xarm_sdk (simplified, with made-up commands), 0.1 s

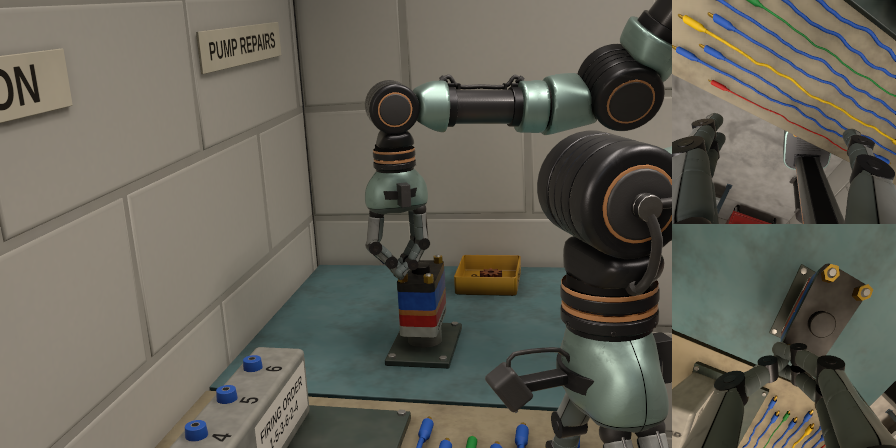R 525 -402 145, 1 0 -100, -100 -6 -1, 0, tips 0 -3 144, 12 -4 143, -12 -4 143. L 544 238 162, 0 0 -100, 0 -100 0, 126, tips 0 75 145, 12 -74 147, -12 -74 147. Base. Camera 788 687 521, -15 -95 -26, -98 18 -8
right.set_servo_cartesian([524.6, -401.8, 145.5, -179.5, -0.1, -86.8])
right.set_gripper_position(0)
right.move_thumb(0.0, -2.7, 143.7)
right.move_index(11.5, -4.0, 143.1)
right.move_middle(-11.5, -4.1, 143.3)
left.set_servo_cartesian([544.1, 238.3, 162.5, -180.0, 0.1, 0.0])
left.set_gripper_position(850)
left.move_thumb(0.0, 75.1, 145.4)
left.move_index(11.5, -74.1, 146.5)
left.move_middle(-11.5, -74.1, 146.5)
base.move(0.0, 0.0, 0.0)

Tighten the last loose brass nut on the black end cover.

right.set_servo_cartesian([521.3, -404.3, 140.9, -180.2, -0.1, -85.7])
right.move_thumb(0.0, -9.7, 144.8)
right.move_index(11.5, 8.5, 146.1)
right.move_middle(-11.5, 8.4, 146.3)
left.set_servo_cartesian([544.9, 237.6, 162.4, -179.8, 0.1, 0.0])
base.move(0.1, 0.0, 0.0)
